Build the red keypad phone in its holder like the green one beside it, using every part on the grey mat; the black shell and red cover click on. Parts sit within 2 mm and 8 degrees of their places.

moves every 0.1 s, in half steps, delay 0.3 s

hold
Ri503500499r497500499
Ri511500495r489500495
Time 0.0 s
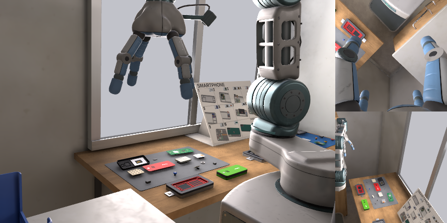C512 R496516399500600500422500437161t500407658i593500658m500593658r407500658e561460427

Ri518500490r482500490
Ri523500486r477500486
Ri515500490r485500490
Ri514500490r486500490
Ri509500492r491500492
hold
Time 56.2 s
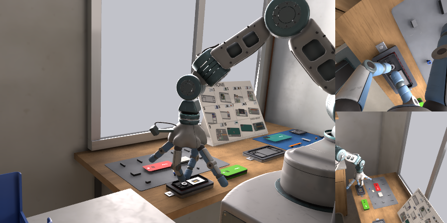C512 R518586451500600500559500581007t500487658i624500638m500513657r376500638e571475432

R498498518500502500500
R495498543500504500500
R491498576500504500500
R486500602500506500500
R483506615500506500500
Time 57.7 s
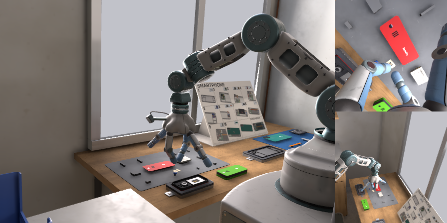C512 R514588485500600500565500576007t500487658i624500638m500513657r376500638e564485451

R502534500500498500500
R502528500
R500518500
R500512500
hold
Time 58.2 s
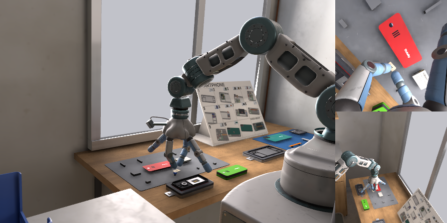C512 R514593485500600500564500577007t500487658i624500638m500513657r376500638e562487452

hold
Rt500502499m500497499r501500501
Rt500503499i497500503m500495498r504500503
Ri495500504r505500505
Rt500502499i495500505r506500505
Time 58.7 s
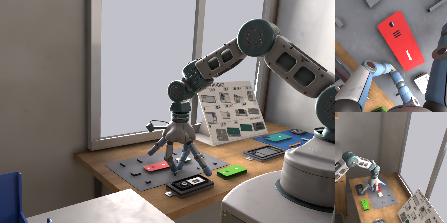C512 R514595485500600500564500577007t500487657i624500638m500513657r376500638e562488452

Ri495500504r507500505
Ri494500504r504500503
Ri496500503r505500503
R500492500i495500503r504500503
R500474500i496500503
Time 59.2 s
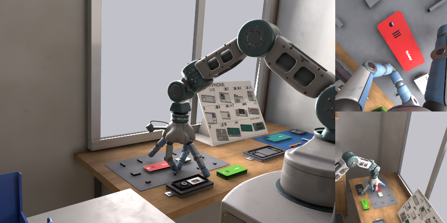C512 R514595485500600500564500577000t500491655i618500643m500509656r384500645e562488452

R500464500t500498502i509500492m500503502r490500492
R502462500i511500491r489500492
R500474500i509500493r490500492
R500488500
Ri502500499
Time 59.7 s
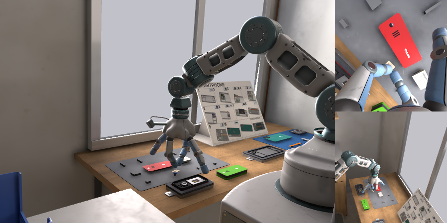C512 R514590485500600500564500577002t500489657i617500644m500510657r383500644e564485451

hold
Rt500498500m500502500
hold
hold
hold
hold
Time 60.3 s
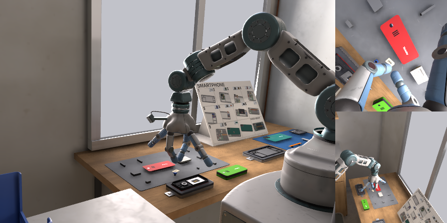C512 R514587485500600500564500577005t500488658i624500638m500512658r376500638e564484451

hold
R500516496500492500500
R499532494500486500500
R497534494500488500500
R498528498500494502500
R500520498
R500512500500498500500
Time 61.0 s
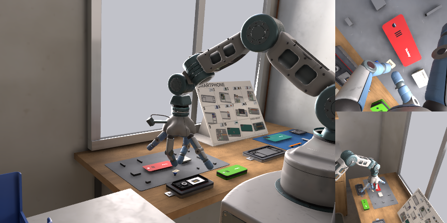C512 R514592484501600500559500581008t500487658i624500638m500513658r376500638e563486451

hold
R500502500500500500500
hold
hold
Rt500502499m500497499
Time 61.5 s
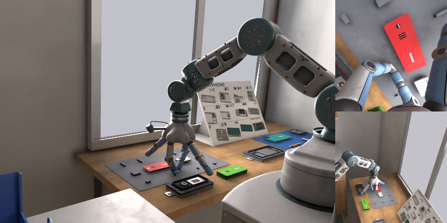C512 R514595484500600500557500582008t500487658i624500638m500513658r376500638e562487452

Rt500503498i497500503m500495497r503500503
Ri495500504m500495498r505500504
Ri495500505r505500505
Rt500501500i495500504r505500504
Ri494500504r506500504
Ri496500503r504500503
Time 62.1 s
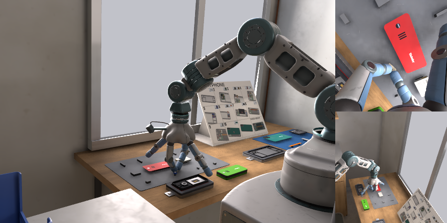C512 R514595484500600500557500582001t500490656i620500642m500509656r380500642e562487452

R500492500i495500503r505500504
R500476502i496500503
R498462502t500498502i509500492m500503502r491500492
R498460502i511500491r490500491
R500474500i509500493r490500492
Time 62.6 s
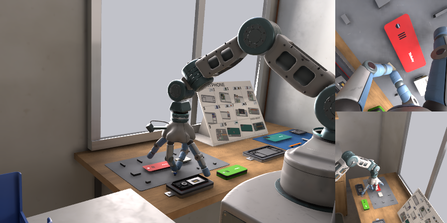C512 R514594484500600500557500582000t500490656i614500646m500509656r386500646e562487452

R500490500
Ri502500499
Rt500499500m500502500
hold
hold
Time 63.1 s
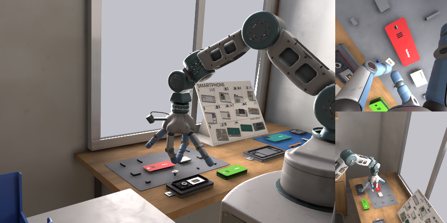C512 R513587484500600500557500582004t500488658i623500639m500511658r376500638e564483451

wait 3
R498516498500492500500
R496532496500486500500
R496536496500486500500
R498528496500490500500
R500518498
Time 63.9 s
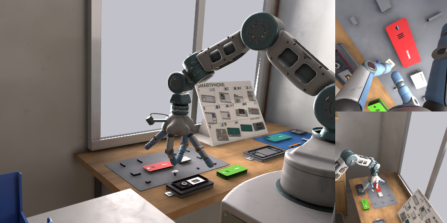C512 R513591484500600500553500585007t500487658i624500638m500513658r376500638e562485451

R500512500
hold
Rt500499500
hold
hold
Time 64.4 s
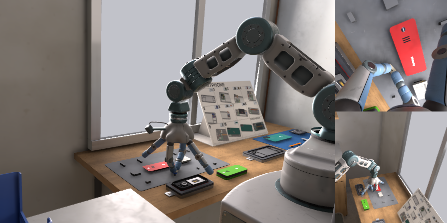C512 R513595484500600500549500587007t500488658i624500638m500513658r376500638e561487452

Rt500502499m500497499r501500501
Rt500503499i497500503m500495498r503500503
Ri495500504r505500504
Ri495500505r505500504
Rt500502499i495500504r505500504
Ri494500504r507500505
Ri496500503r506500505
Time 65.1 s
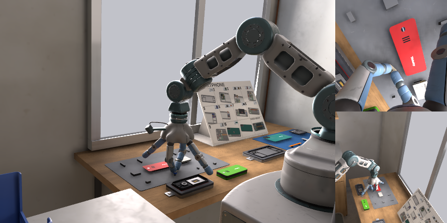C512 R513595484500600500549500587001t500489657i621500641m500510656r379500641e561487452

R500492500i495500504r505500504
R500474500r503500502
R500462500t500497502i509500492m500503502r489500491
R500462500i510500491
R500474500i510500492r490500492
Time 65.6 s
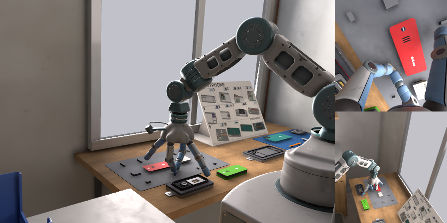C512 R513594484500600500549500587000t500491656i614500646m500509656r387500647e562486452

R500488500
hold
hold
Rt500498500m500502500
hold
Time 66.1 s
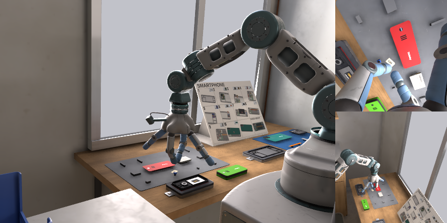C512 R513587484500600500549500587005t500488658i624500638m500512658r376500639e563483451

Rt500499500m500501500
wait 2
R498516498
R498532496
R498536496
R500528498
R500518498
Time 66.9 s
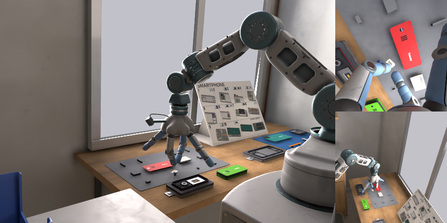C512 R513590483500600500549500587008t500487658i624500638m500513658r376500638e563483451

R500512500
hold
hold
Rt500503499i499500501m500496498
Rt500504498i497500503m500495497r503500503
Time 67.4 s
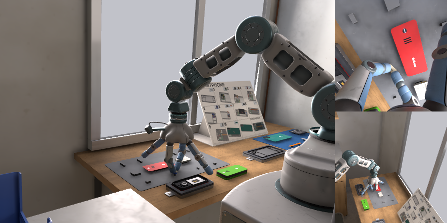C512 R512595483500600500549500587007t500487658i624500638m500513658r376500638e560486452

R500502500i495500504m500495498r505500504
Ri495500504r505500504
Ri495500504r504500504
R500502500i493500505r507500505
Ri494500505
R500498500i495500504r503500503
R500492500i497500502r503500502
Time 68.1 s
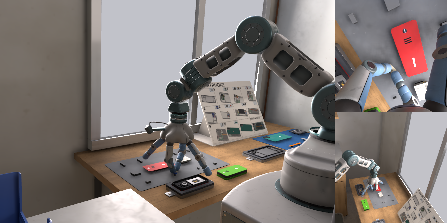C512 R512595483500600500549500587006t500487657i618500643m500512657r382500643e560486452

R500482500
R500474500r501500500
R505470493500502500500r501500500
R514470480500508500500
R527476457500518500500
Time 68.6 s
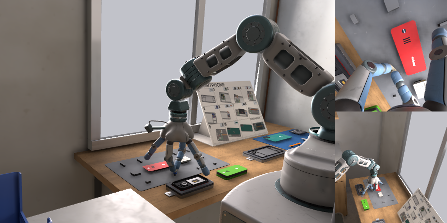C512 R512593483500600500549500587006t500488657i612500648m500512658r388500648e561484451

R541486435500530500500
R549494422500536500500e542470449
R553502417500538500500e542474447
R544506428498532498500e533482456
R529506452498522498500
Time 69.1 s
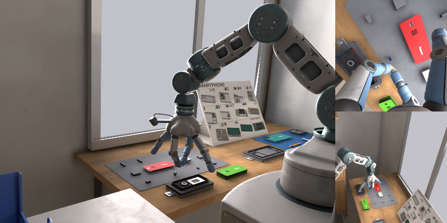C512 R519587472500600500563500578006t500488657i612500648m500512658r389500648e570477442

R515504474500512500500
hold
R502500498
R500502502498500498500
hold
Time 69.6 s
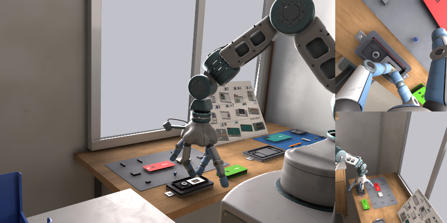C512 R528588459500600501578500562006t500488657i612500648m500512658r389500648e575474435

R500500500
R500504500
R500514500
R498518500500502500500
R500512500
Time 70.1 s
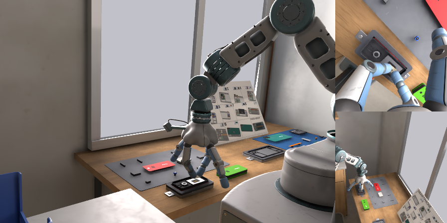C512 R528588459500600500578500562006t500488657i612500648m500512658r389500648e575474435

R500506500
hold
hold
hold
Rt500501499i503500498m500497498r496500498
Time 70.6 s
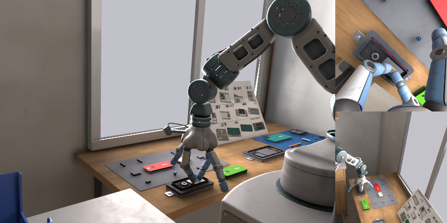C512 R528591459500600500579500561006t500488657i612500648m500512658r389500648e574475436

Rt500499500i508500494m500500499r493500495
Rt500497500i511500492m500503500r490500493
Ri510500492r490500492
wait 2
R500498500
Rm500502501
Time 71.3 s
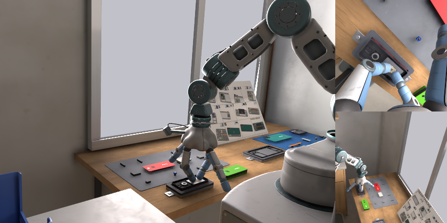C512 R528591459500600500579500561009t500486657i622500640m500514657r379500641e573475436

R500494500m500501500
R500488500
R500478500
R500470500
R500478500
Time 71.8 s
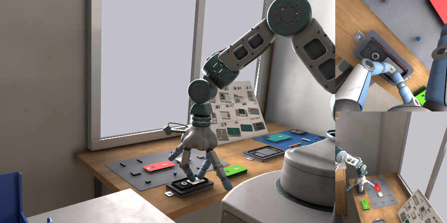C512 R528590459500600500579500561012t500485657i624500638m500516658r376500638e574474435

hold
hold
R498498514500484500500t500494500m500506500
R494494535500466500500
R491492561500444500500
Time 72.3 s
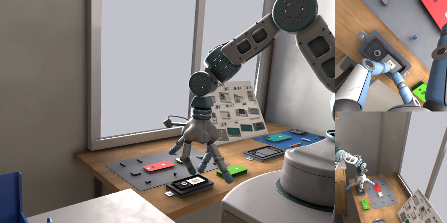C512 R528586459500600500579500561012t500485657i624500638m500516657r376500638e576473434

R487490582500424500500
R489492592500414500500
R487496592500412500500e483526548
R487500592500412500500e483530548
R487504592502410502500e480530551
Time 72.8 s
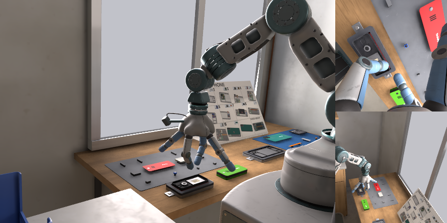C512 R525584473500600500541500591024t500479657i624500638m500521657r376500638e573475444

R487508592502410502500e478530553
R488512588502416500500e478538551
R492510565502438500500e482528538
R494506539502460500500e487518524
R496502517502480500500
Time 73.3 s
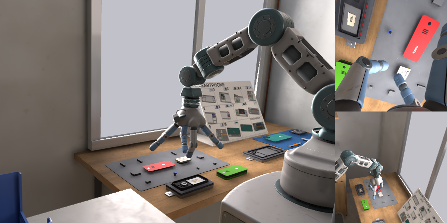C512 R522584498500600500460500592024t500479657i624500638m500521657r376500638e568484458

hold
hold
hold
R500514500
R500526502
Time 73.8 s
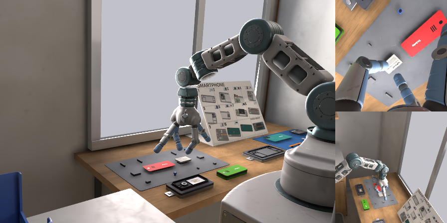C512 R521586506500600500438500578024t500479657i624500638m500521657r376500638e566486461

R500528502
R500524500
R500516498
R500512498
R500506500
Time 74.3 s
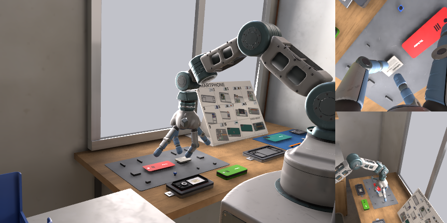C512 R521590506500600500438500578024t500479657i624500638m500521657r376500638e565488462

hold
hold
hold
Rt500504500m500495500
hold
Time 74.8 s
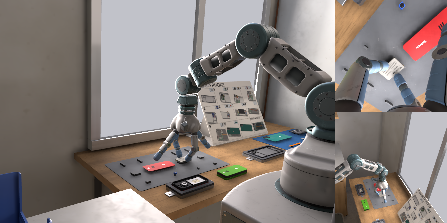C512 R521593506500600500438500578024t500479657i624500638m500521657r376500638e564489463

Rt500504500
Rt500504500m500495500
Rt500504500m500495500
Rt500501500m500499500
Rt500503498i499500501m500495497r501500501
Rt500504497i495500504m500494496r505500504
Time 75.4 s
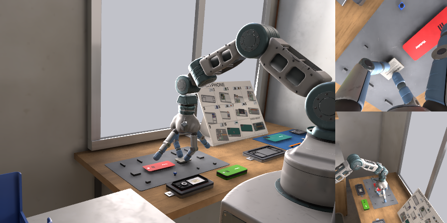C512 R521592506500600500438500578014t500483658i624500638m500516658r376500638e564489463

Ri494500506r507500506
Ri493500506r507500506
Ri493500505r507500505
Ri496500503r506500505
Ri496500503
R500498500i494500504r505500503
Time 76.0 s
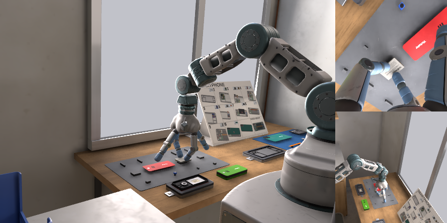C512 R521593506500600500438500578015t500483657i618500644m500517657r383500644e564489463

R500490500i495500503r501500500
R501478490
R504464469i497500502r503500502
R509462441
R514474410
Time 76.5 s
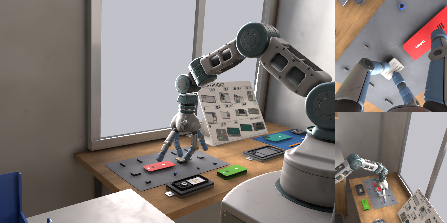C512 R521591506500600500438500579015t500483657i610500649m500517657r389500648e564489463

R515486389
R516494381e526464432
R517502383e525474435
R517510383
R515512402
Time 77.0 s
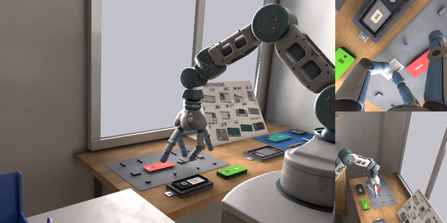C512 R524584481500600501438499579015t500483657i607500651m500517657r392500651e572477446

R510510432
R506506465
R501502488
hold
hold
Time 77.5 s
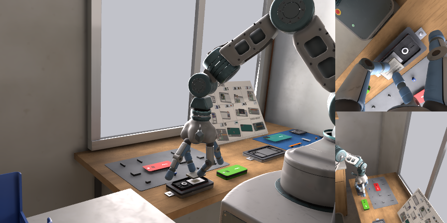C512 R528587459500600501438499579015t500483657i607500651m500517657r392500651e575472435

R500500500
R500506500
R500516500
R500520500
R500514500
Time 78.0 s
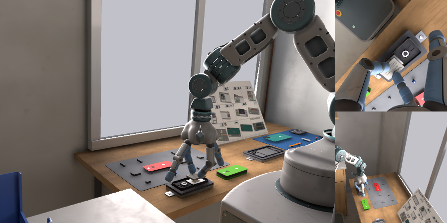C512 R528587459500600500438500578015t500483657i607500651m500517657r392500651e575473435

R500506500
R500504500
hold
hold
R500502500
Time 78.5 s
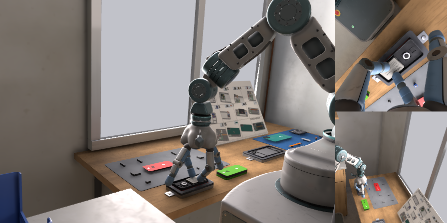C512 R528590459500600500438500578015t500483657i607500651m500517657r392500651e573474436

hold
R500500500
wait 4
Rt500503499i501500499m500495498r499500499
R500504500t500501500i508500495m500498499r492500495
Rt500498500i513500490m500502500r487500490
Rt500497500i513500490m500504500r487500490
Rt500496500
Rt500496501i506500495m500505501r494500495
Rt500496501
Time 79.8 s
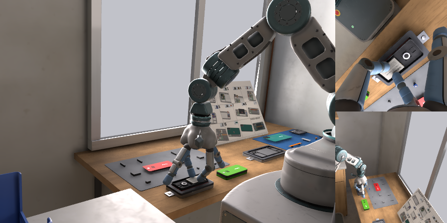C512 R528590459500600500438500578015t500483657i616500645m500517657r383500645e573474436

R500498500m500504501
R500492500t500497502
R500482500t500498501m500502501
R500480500t500503499i499500501m500494498r502500501
Rt500505497i495500504m500493497r505500504
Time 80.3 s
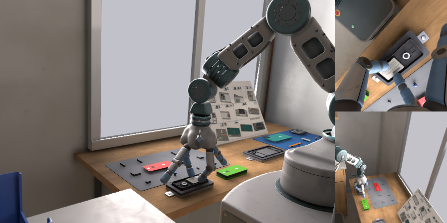C512 R528590459500600500438500578024t500478657i624500638m500521657r376500638e574474436

Rt500503499i500500499m500498499r500500499
Rt500499501i502500498m500503502r498500498
Rm500504502
Rt500495502m500506503r499500500
Rt500480506m500521506r499500500
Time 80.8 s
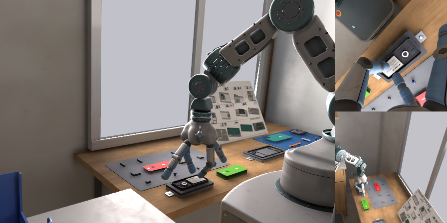C512 R528587459500600500438500578018t500481657i622500639m500518656r378500639e575472435

Rt500461507m500547507
Rt500442501m500558502
Rt500450496m500544498
Rm500526495
Rt500485495m500519494
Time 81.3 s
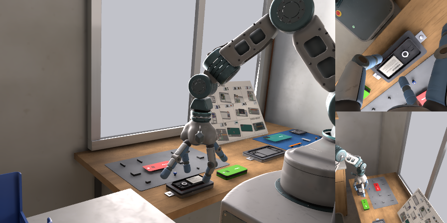C512 R528587459500600500438500578100t500441665i624500638m500559665r376500638e575472435

hold
hold
R498496502t500510499m500491498
R495492507500498500500t500512500
R489492511t500511499m500490499
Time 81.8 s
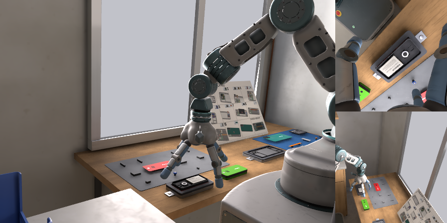C512 R528587459500600500438500578161t500407658i624500638m500592658r376500638e575472435

R486494516500496500500t500511500m500489500
R484496518500496500500t500512500m500488500
R484496518500496500500t500512500m500488500
R484498518500496500500t500511500m500489500
R482498518500496500500t500512500m500488500
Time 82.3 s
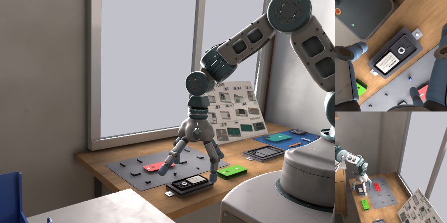C512 R525585462500600500436500577130t500426658i624500638m500575658r376500638e573473437

R484500518500496500500t500512500m500488500
R484500518500496500500t500512500m500488500
R484500518500496500500t500512500m500488500
R484500518500496500500t500512494m500488500
R484500516500496500500t500512484m500488492
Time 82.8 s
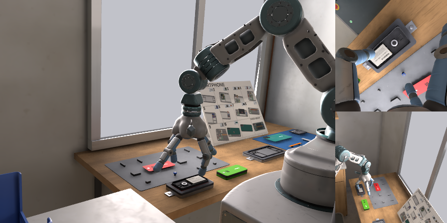C512 R521585466500600500433500575098t500443658i624500638m500559658r376500638e571474440

R484502518500496502500t500512476m500488482
R484502518502496502500t500512477m500486471
R484504518502496500500t500511485m500488477
R484506516500496500500t500510494m500489486
R484510516500496500500t500510498m500490495
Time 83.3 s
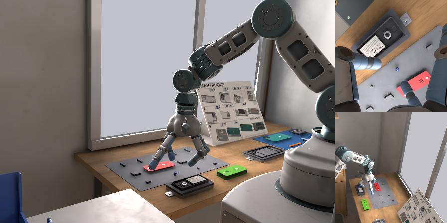C512 R516585472500600500430500572054t500465634i624500638m500538642r376500638e567477444

R489510513t500512499m500489498
R493508509500498500500t500505499m500488499
Rt500505500m500495500
R500502500m500495500
Rt500502499i498500502m500499498r501500501
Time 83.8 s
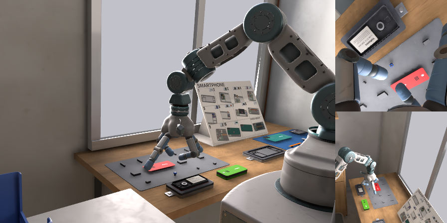C512 R512588475500600500428500570021t500481627i624500638m500521628r376500638e563479447

Rt500501500i500500501m500499500r501500500
R500504500m500499500r500500499
R500518500r499500499
R500534500e492524503
R500540500e491522505
R502538500e489516507
